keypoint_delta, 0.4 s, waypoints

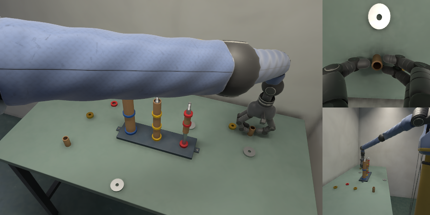R 429 831 688, 0 100 0, -95 0 31, 29, tips 0 -26 158, 15 25 160, -15 25 160. Base. Camera 859, 2 71 71, 100 -2 0

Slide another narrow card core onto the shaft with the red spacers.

R499506500504500498496500500t500500500i500500500m500501500 B500500500
